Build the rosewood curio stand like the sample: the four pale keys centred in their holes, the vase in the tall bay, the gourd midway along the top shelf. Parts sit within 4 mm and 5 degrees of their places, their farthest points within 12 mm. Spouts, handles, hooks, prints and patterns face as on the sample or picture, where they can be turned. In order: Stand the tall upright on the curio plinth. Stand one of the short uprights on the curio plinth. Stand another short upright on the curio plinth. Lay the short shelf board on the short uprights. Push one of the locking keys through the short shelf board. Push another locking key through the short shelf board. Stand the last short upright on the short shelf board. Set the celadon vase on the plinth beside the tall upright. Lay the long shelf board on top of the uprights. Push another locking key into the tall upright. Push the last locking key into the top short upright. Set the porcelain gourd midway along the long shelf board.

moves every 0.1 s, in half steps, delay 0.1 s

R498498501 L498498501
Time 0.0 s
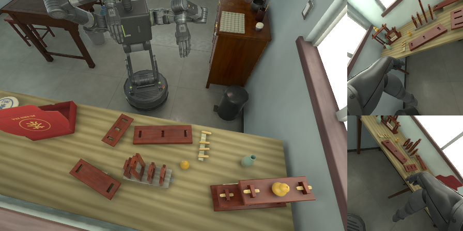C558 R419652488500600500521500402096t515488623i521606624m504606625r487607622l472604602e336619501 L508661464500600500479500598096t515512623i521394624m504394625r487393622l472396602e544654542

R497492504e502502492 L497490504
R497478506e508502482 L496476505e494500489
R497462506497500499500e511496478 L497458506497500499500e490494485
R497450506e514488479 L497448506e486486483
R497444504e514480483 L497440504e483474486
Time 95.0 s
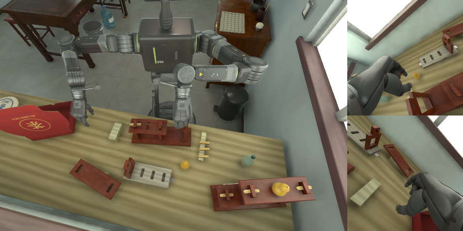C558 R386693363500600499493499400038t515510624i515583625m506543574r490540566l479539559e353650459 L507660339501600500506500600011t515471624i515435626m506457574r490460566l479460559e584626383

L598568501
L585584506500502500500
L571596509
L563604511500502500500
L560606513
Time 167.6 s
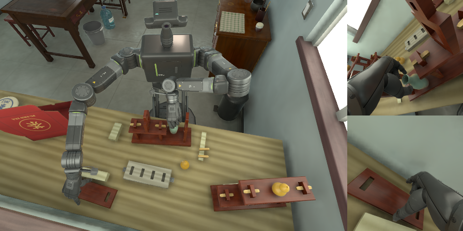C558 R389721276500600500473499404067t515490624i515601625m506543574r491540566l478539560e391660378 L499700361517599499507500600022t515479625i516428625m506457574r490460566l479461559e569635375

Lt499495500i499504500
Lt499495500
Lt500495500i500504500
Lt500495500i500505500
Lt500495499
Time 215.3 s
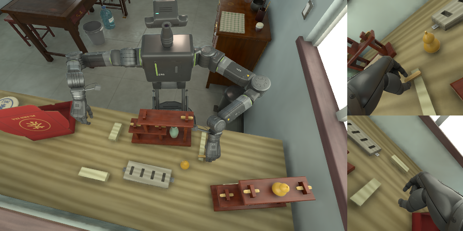C558 R386693362500600500494500400012t515527624i515566625m506544574r490540566l479539560e354671453 L545728323500600500507500600005t515467625i515438625m506456574r490459566l478461560e609666396

Lt500495500i501504500
Lt500498499i500502499
Lt501494498i501507498m500500498r500500499l501500498
Lt501490496i501510496m500500497r500500497
L500496500l501500497
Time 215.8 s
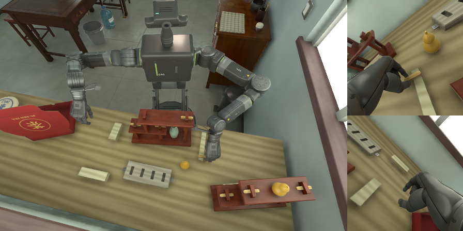C558 R386693362500600500494500400012t515527624i515566625m506544574r490540566l479539560e354671453 L545728323500600500507500600001t515464625i516440625m506456574r490459565l479461559e609666396

L502478499t501490497i502510497m500500497r500500497
L502456499m500500497r500500497l501500497
L502426495m500500497
L501404490m500500497r500500497l500500498e499456498
L501386486m500500497r500500497l500500498e495448496
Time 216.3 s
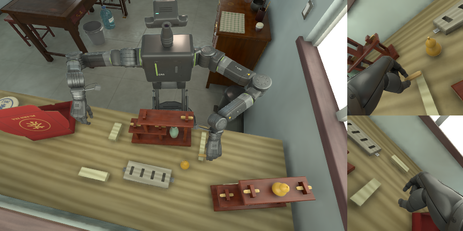C558 R386693362500600500494500400012t515527624i515566625m506544574r490540566l479539560e354671453 L545721322500600500507500600000t515463624i516441625m506456569r490460561l479461555e609664396

L500380484e493450495
L500376479m500500497r500499498l500499498e485450490
L502378478
L500378479
L493380483m500499498r499499499l500499499
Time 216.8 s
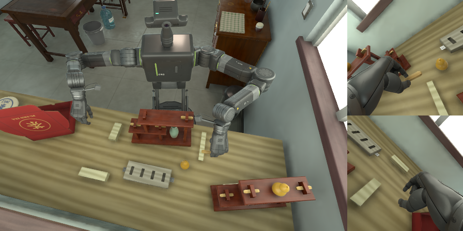C558 R386693362500600500494500400012t515527624i515566625m506544574r490540566l479539560e354671453 L545692318500600500507500600000t515463624i516441625m507456565r490459558l479460552e607651394

L476384493
L453394505e459446479
L428418523r500499499l500499499e457446480
L409444538
L398470551
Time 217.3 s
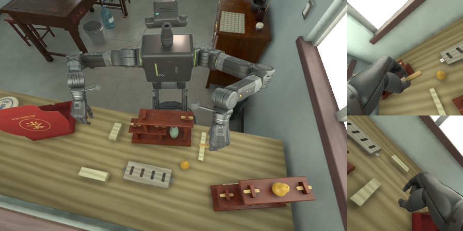C558 R386693362500600500494500400012t515527624i515566625m506544574r490540566l479539560e354671452 L537666317499600500507500600000t515463624i516441625m507455563r490458557l478459551e598639389

L395488557
L397496561
L398500564e443468479
L401500570
L405500572
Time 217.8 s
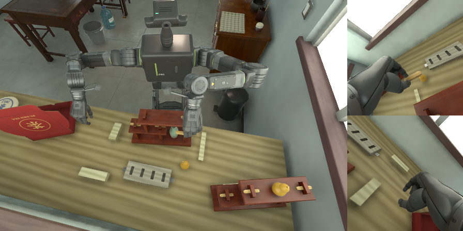C558 R386693362500600500494500400012t515527624i515566625m506544574r490540566l479539560e354671453 L511663330500600500507500600000t515463624i516441625m507455563r490458556l478458551e585632383

L408498578
L413502582
L420512583
L429524575
L453534551e454492491
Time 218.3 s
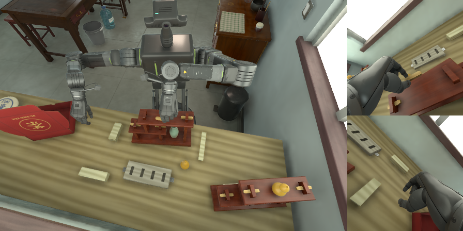C558 R386693362500600500494500400012t515527624i515566625m506544574r490540566l479539560e354671452 L488664349500600500507500600000t515463624i516441625m507455563r490458556l478458551e569625379

L478538526
L496526509t502490497i501509497
L502512504
hold
hold
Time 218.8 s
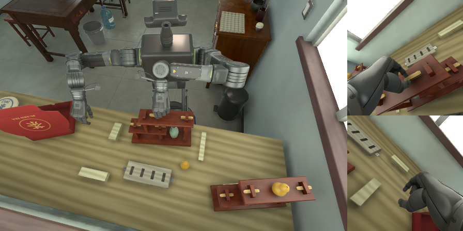C558 R386693362500600500494500400012t515527624i515566625m506544574r490540566l479539560e354671452 L481671356500600500507500600000t515463624i516441625m507455563r490458556l478458551e563625377

hold
hold
L501500502500498500500
L501502502499496498500
L499504503499494498500
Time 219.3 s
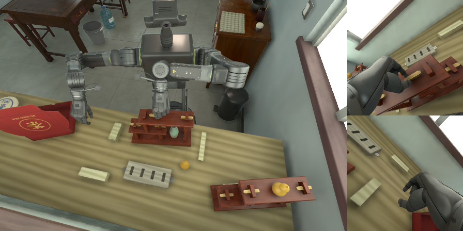C558 R386693362500600500494500400012t515527624i515566625m506544574r490540566l479539560e354671453 L481671356500600500507500600000t516463624i516441625m507455563r490458556l478458551e563625377

L499504503499494498500
L498502501499496498500
L496500502499498498500
L495500503
L495500503
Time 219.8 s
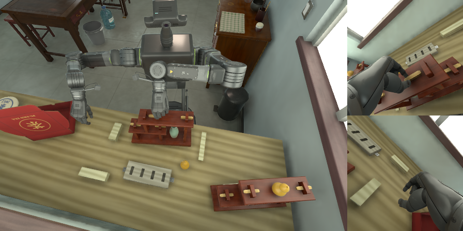C558 R386693362500600500494500400012t515527624i515566625m506544574r490540566l479539560e354671453 L480672356501600500503500600000t516463624i516441625m507455563r490458556l478458551e560625377

L494498501
L494498501
L496498500
hold
hold
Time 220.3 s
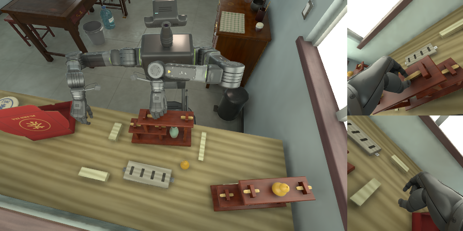C558 R386693362500600500494500400012t515527624i515566625m506544574r490540566l479539560e354671453 L478672357502600499503500600000t516463624i516441625m507455563r490458556l478458551e558625377

hold
L501498502
L499498503
L496498502
L496498502
L495498503
L495498503
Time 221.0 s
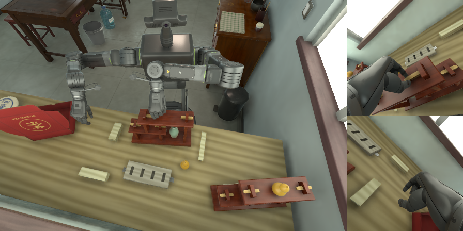C558 R386693362500600500494500400012t515527624i515566625m506544574r490540566l479539560e354671452 L477672357502600499503500600000t516463624i516441625m507455563r490458556l478458551e557625377

L494498501
L491498500
L491498500
L490498503
L492498502
